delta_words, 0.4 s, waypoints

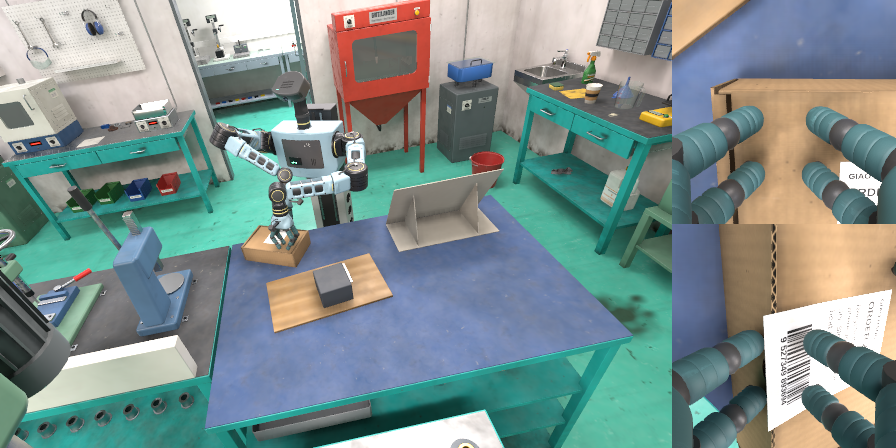R -344 859 1205, -17 82 -55, -23 -57 -79, 21, tips 18 -18 131, 19 19 131, -19 18 131, -19 -19 131. L -310 848 1069, -5 99 -16, -95 0 32, 22, tips 18 20 131, 19 -19 131, -19 -19 131, -19 19 131. Base. Camera 936, -8 58 81, 99 13 0

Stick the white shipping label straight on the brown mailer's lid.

R left 2 up 13 near 3 tipaway 0 open 1t500499500i500500500m500500500r500500500 L down 4 tipaway 0 open 1t500500500i500500500m500499500r500502501 B500500500
